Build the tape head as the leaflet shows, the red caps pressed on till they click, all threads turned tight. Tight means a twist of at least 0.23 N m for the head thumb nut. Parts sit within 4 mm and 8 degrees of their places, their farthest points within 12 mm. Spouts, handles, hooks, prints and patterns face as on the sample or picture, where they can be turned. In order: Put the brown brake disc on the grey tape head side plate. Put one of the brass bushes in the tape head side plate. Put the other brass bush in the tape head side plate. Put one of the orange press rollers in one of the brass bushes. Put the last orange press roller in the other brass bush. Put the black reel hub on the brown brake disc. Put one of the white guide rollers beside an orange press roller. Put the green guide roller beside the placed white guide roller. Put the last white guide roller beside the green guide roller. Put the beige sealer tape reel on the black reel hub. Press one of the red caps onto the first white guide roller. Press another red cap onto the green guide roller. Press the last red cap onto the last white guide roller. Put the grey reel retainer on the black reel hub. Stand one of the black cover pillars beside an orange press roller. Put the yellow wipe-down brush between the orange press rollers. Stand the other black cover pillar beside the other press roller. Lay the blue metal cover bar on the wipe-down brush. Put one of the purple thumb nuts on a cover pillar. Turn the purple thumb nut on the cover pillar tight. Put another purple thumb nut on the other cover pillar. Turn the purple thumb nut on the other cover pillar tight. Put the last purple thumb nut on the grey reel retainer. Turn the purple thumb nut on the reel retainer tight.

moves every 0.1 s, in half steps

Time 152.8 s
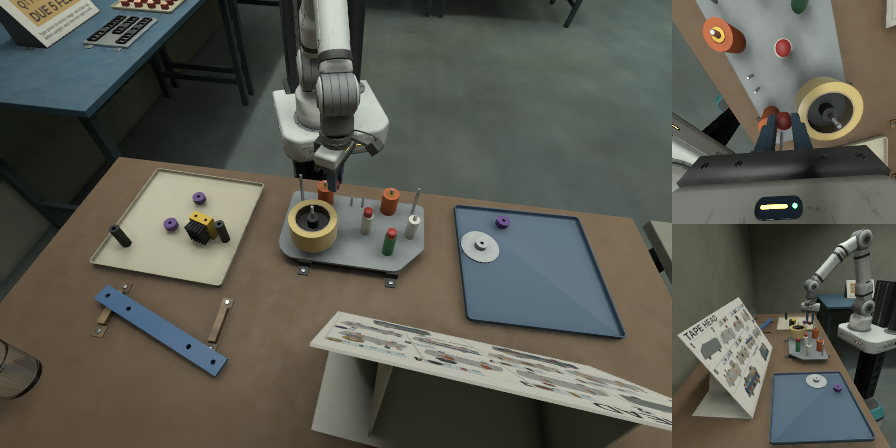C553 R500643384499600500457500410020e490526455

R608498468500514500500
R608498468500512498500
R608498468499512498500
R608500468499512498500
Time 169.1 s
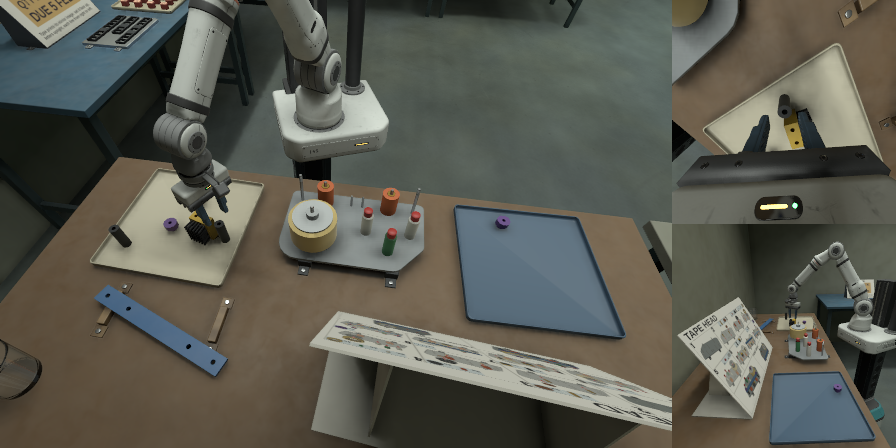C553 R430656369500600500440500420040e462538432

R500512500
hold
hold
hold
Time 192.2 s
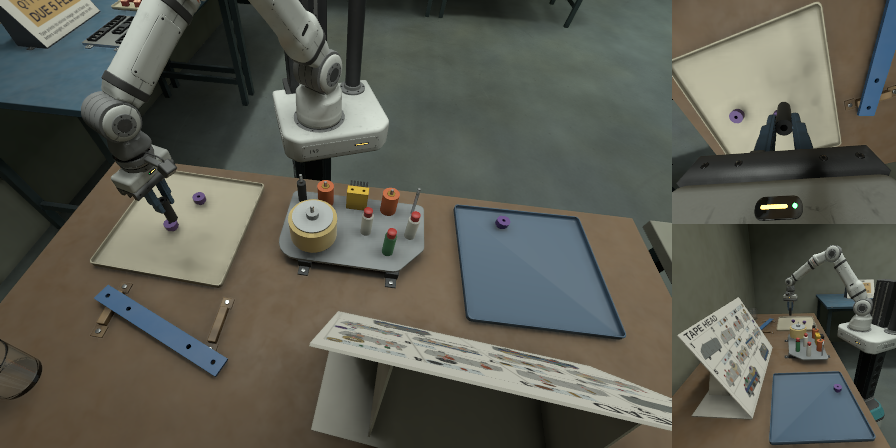C553 R407646369500600500462500408020e452541434

R609484515
R609482515500502498500
R610482514
R610484514
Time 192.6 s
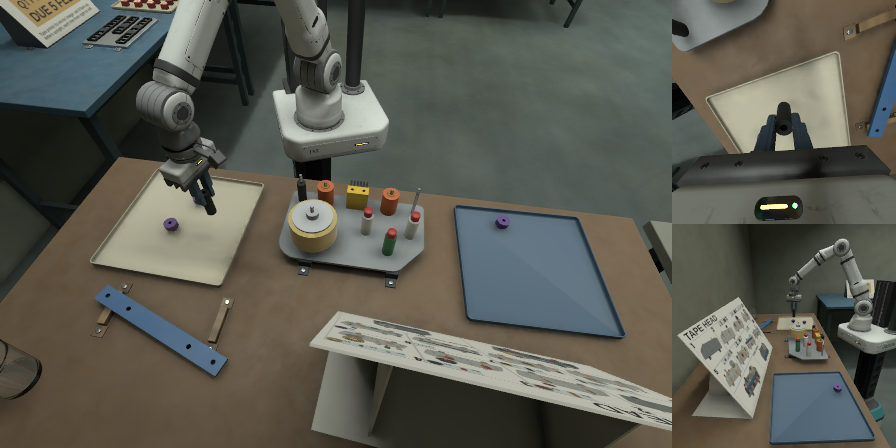C553 R428643372500600500460499408020e465534440

R610484514500502500500
R610484514
R609482515500502498500
R609484515
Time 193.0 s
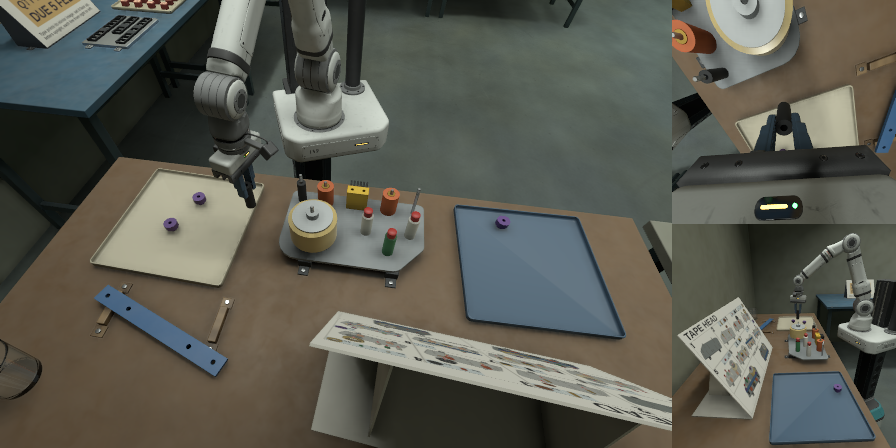C553 R454639375500600500459499409020e476529448

R612484514
R612484514500502498500
R610482514
R610482514
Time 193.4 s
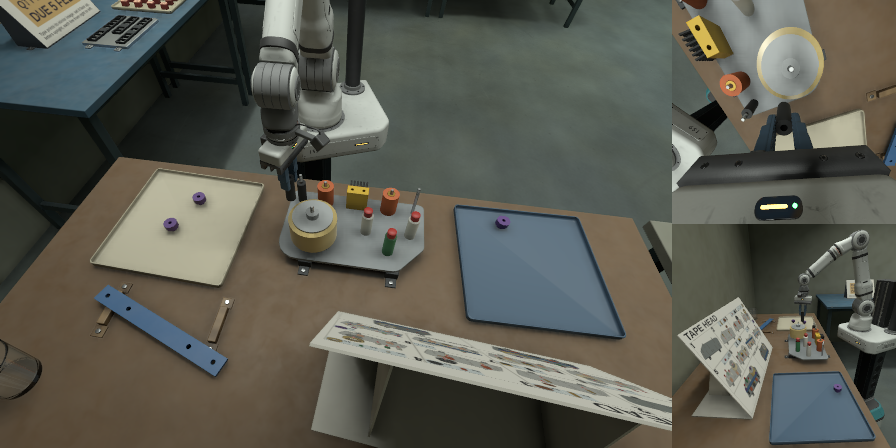C553 R474636378500600499458499409020e484526455

R610484514
R612484514500502498500
R612484514
R612482512
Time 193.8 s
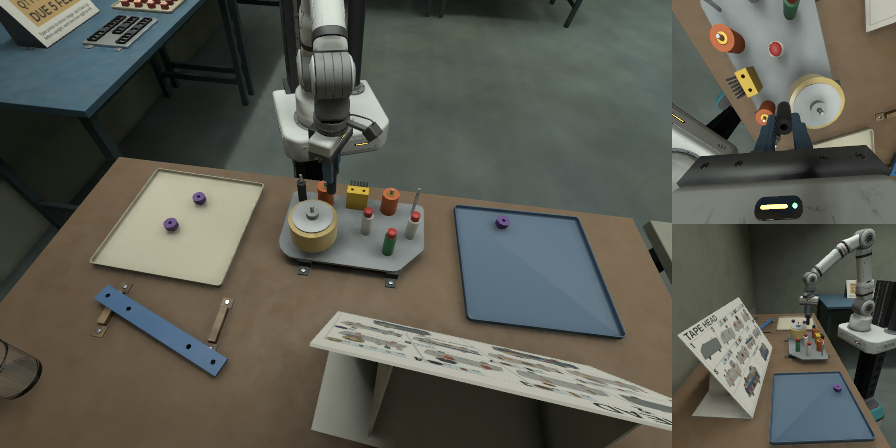C553 R501632382500600499457499410020e489525459

R612484512500502498500
R610484514
R610484514
R612484512500502500500
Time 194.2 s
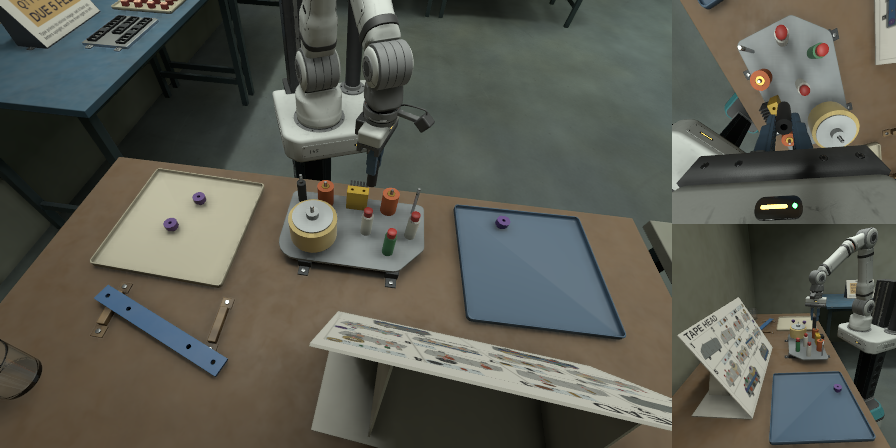C553 R524629385500600499456499410020e494525460

R612488512
R608494511
R600502511
R580516509500502498500
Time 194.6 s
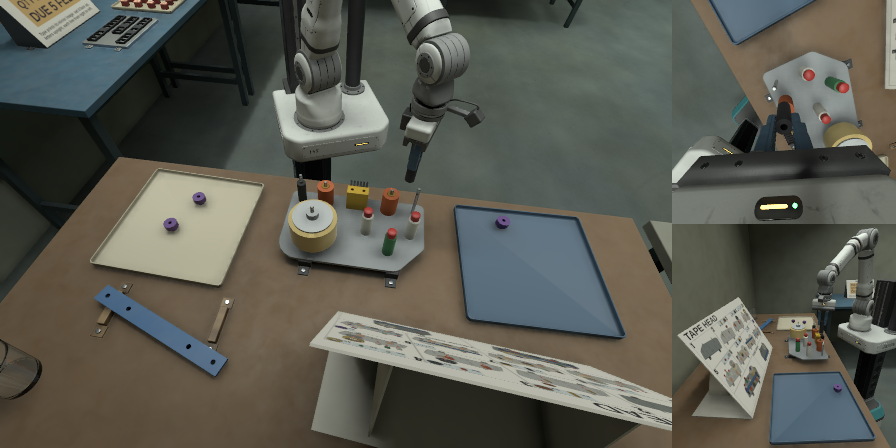C553 R546628387499600499456499410020e501526457

R558530505
R530532503
R510526500
R500514500
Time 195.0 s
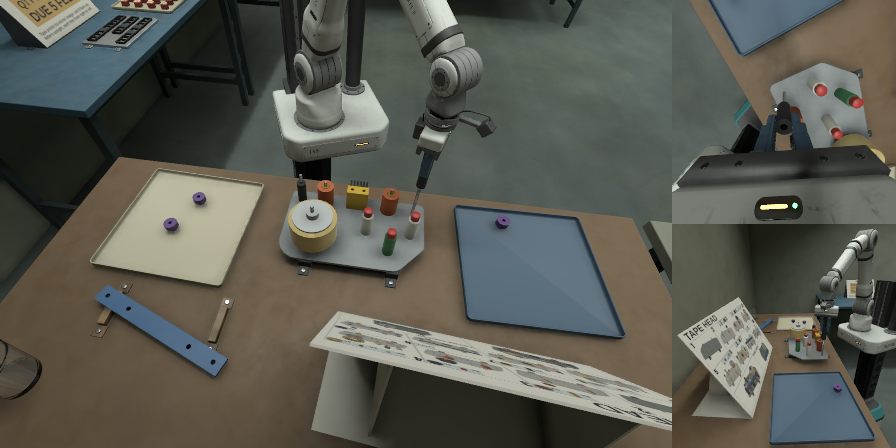C553 R552634388500600499455500411020e506528453

R498504500
hold
hold
R500506500
R500512498
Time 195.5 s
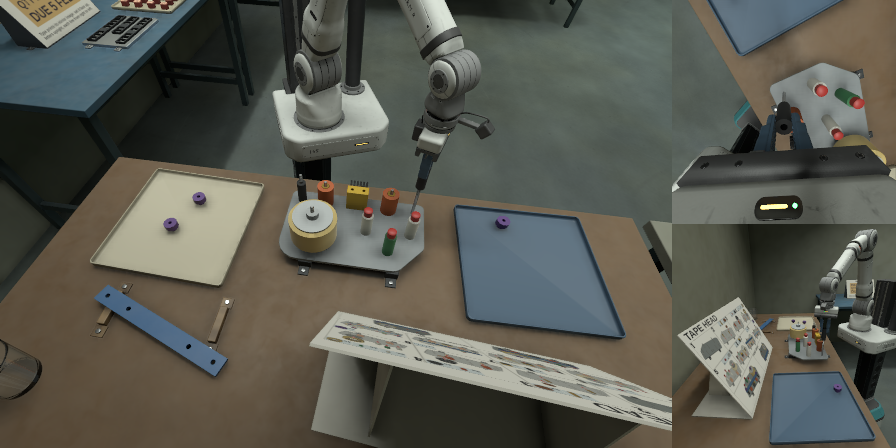C553 R551635388500600499455500411020e506528452

R500516498
R500518500
R500528502
R500540500
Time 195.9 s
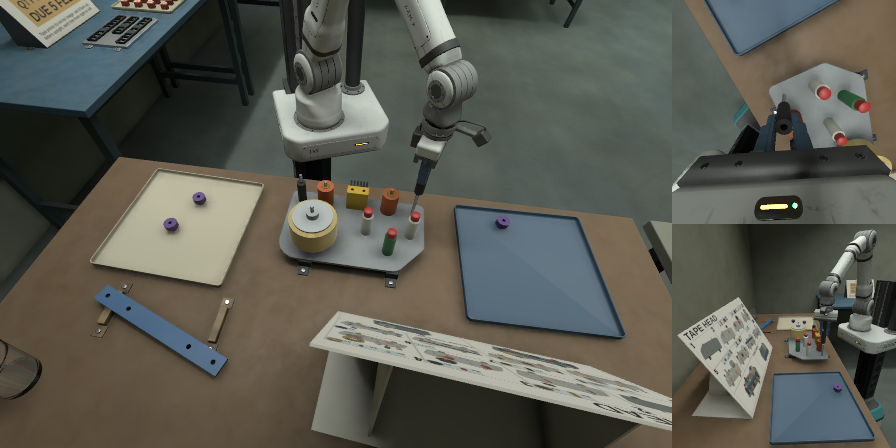C553 R552639388500600499455500411020e507529450

R500550500
R500554500
R500554500
R500548500
